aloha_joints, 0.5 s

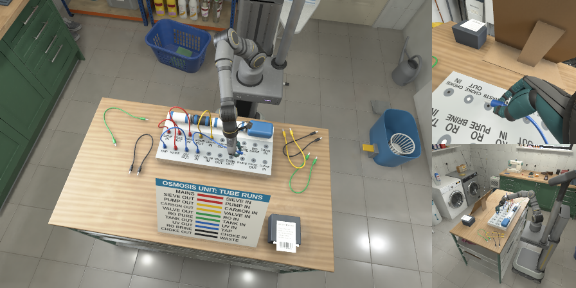R joints 54 41 59 93 -28 41 31, 556 -13 104, -18 43 -89, 93 -21 -29, 3, tips 13 29 104, 13 50 105, 6 38 53. Torso joints 564. Base. Camera 1078 -64 1191, -45 -5 -89, -14 99 2
[0.940, 0.722, 1.030, 1.624, -0.495, 0.713, 0.545, 0.03, 0.013, 0.029, 0.104, 0.013, 0.050, 0.105, 0.006, 0.038, 0.053, 0.564, 0.000, 0.000, 0.000]

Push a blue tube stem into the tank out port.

[0.451, 0.796, 0.776, 1.170, -0.782, 1.336, 0.688, 0.00, 0.016, 0.051, 0.095, 0.017, 0.028, 0.096, 0.006, 0.038, 0.053, 0.566, 0.000, 0.000, 0.000]
